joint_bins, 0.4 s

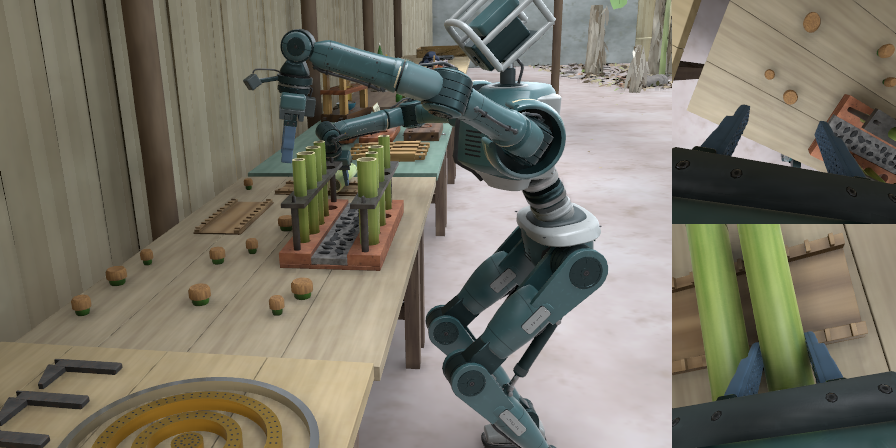R joints 74 65 -81 88 -119 103 -52, 446 -507 789, -15 -47 -87, -95 30 0, 47. L joints 124 38 -110 48 -72 99 10, 585 378 1074, 18 -1 -98, 3 -100 2, 77. Torso joints 264. Base. Camera 546 1765 1350, -4 -95 -30, -100 5 -5

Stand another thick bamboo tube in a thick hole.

152 130 155 125 164 146 114 86 128 128 128 128 128 128 128 177 128 128 128 128
